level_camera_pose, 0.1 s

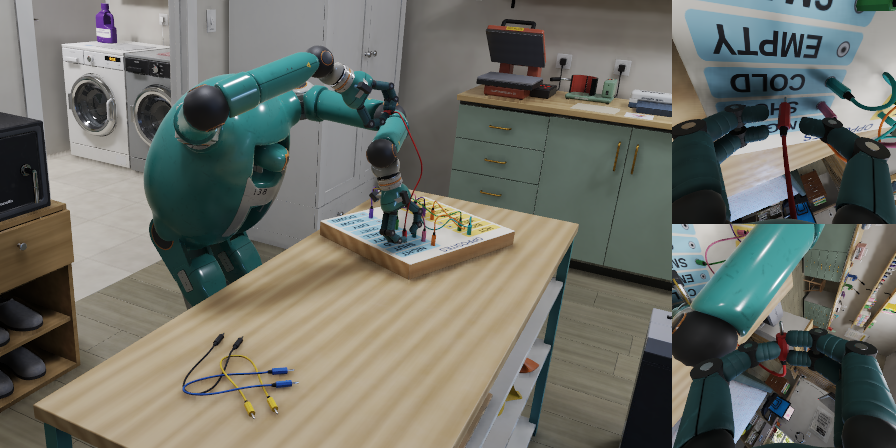R 151 328 1651, 77 53 35, 36 -82 45, 4, tips 0 -12 129, 12 9 130, -12 9 130. L 220 638 1617, 36 93 1, 70 -28 66, 29, tips 0 24 130, 12 -23 131, -12 -23 131. Base. Camera 705, 2 35 94, 100 -6 0
R538582663577553535536418545004t500500500i500500500m500500500 L555660654536593501570472566029t500500500i500500500m500500500 B500500500

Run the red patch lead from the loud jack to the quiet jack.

R538582663577553535536418545000t500514491i500488493m500488493 L555659654537593500569472567029t500501501
